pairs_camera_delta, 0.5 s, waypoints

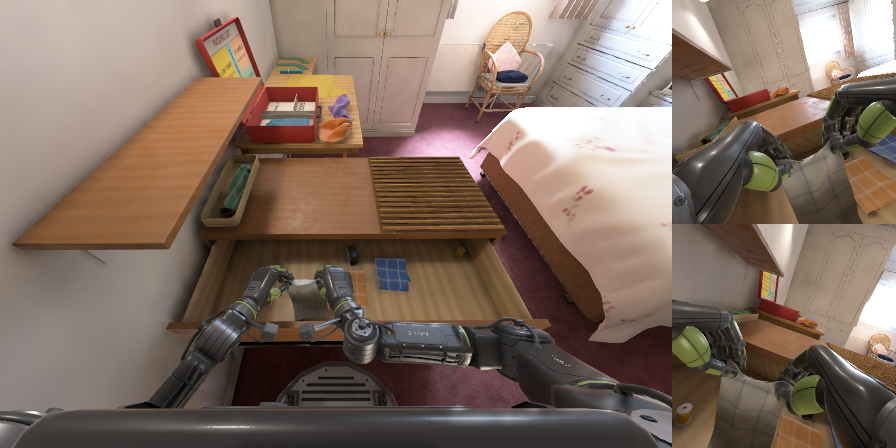R -47 161 625, -41 21 89, -1 -98 22, 0, tips 16 44 123, 21 57 126, 4 53 125, -12 50 121, -28 51 109. L -133 161 625, 41 20 89, 0 98 -22, 0, tips 16 -43 123, 21 -56 126, 4 -53 125, -13 -49 122, -28 -52 109. Base. Head 0 50. Camera 1308, 0 -64 -77

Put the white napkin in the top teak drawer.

R: position x=+0 y=-66 z=+132 rotation rx=-1.0 ry=+0.0 rz=-0.1 grip=+1 thumb thumb_x=+2 thumb_y=+17 thumb_z=-7 index index_x=-1 index_y=-13 index_z=-5 middle middle_x=+0 middle_y=-4 middle_z=-2 ring ring_x=+0 ring_y=+1 ring_z=+0 little little_x=+0 little_y=+0 little_z=+0 | L: position x=-1 y=-66 z=+132 rotation rx=-1.0 ry=-0.3 rz=-0.4 thumb thumb_x=+1 thumb_y=-18 thumb_z=-8 index index_x=-1 index_y=+12 index_z=-5 middle middle_x=+1 middle_y=+3 middle_z=-2 ring ring_x=+0 ring_y=+0 ring_z=+0 little little_x=+0 little_y=-1 little_z=+0 | head pan=-0.1 tilt=+0.0
